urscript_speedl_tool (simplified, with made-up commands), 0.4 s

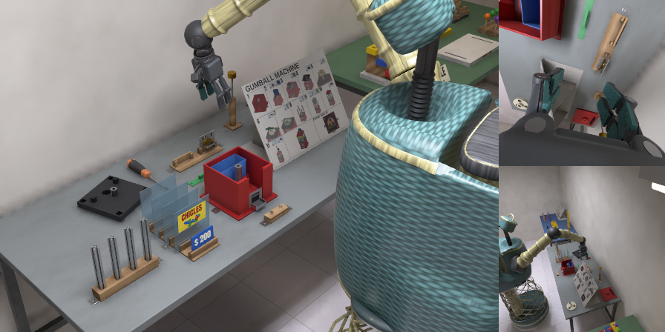R -110 943 1824, 18 97 16, -72 1 70, 70. Base. Camera 1191, 0 55 83, 100 0 0

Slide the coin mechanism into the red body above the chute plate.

speedl(in_tool([-0.032, 0.140, 0.034, 0.00, 0.49, 0.00]), a=5)
rq_move(96)
set_base([0.000, 0.000, 0.000])
